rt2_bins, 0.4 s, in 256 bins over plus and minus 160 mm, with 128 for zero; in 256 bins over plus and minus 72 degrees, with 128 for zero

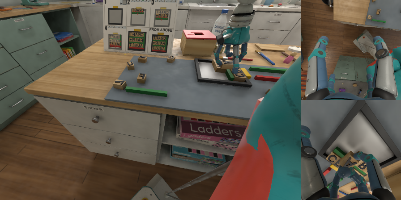R 249 -562 69, -11 -8 -99, 58 -81 0, 68, tips 0 -98 105, 18 0 124, 0 -17 79, -31 0 126. L 489 64 540, -1 0 -100, 0 -100 0, 126, tips 0 73 123, 73 0 123, 0 -73 123, -73 0 123. Base. Head -42 45. Camera 138 -54 275, 53 -47 -71, -67 -74 0

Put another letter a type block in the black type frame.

0 131 131 128 128 128 130 118 128 128 128 128 128 128 128 128 128 128 128 128 128 128 128 128 128 128 0 128 128 128 128 128 128 128 128 128 128 128 128 128 128 128 128 128
